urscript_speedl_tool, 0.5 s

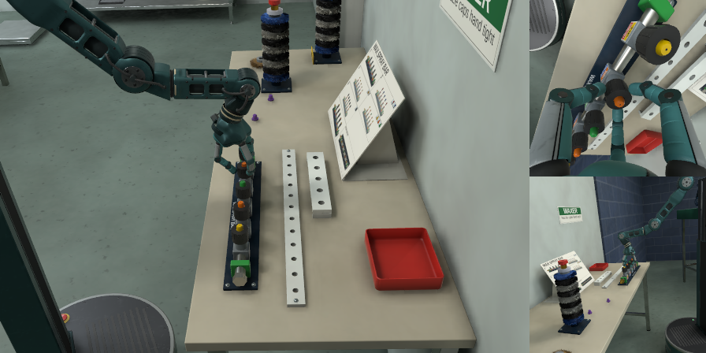R -83 786 1154, 22 98 1, 98 -22 4, 40, tips 0 -29 152, 24 14 152, -24 14 152. Base. Camera 895, -2 58 81, 100 3 0

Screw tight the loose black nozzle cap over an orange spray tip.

speedl(in_tool([0.001, 0.000, -0.007, 0.00, 0.45, -2.08]), a=5)
rq_move(189)
set_thumb([0.000, 0.000, 0.000])
set_index([-0.002, -0.002, -0.002])
set_middle([0.000, 0.000, 0.000])
set_base([0.000, 0.000, 0.000])
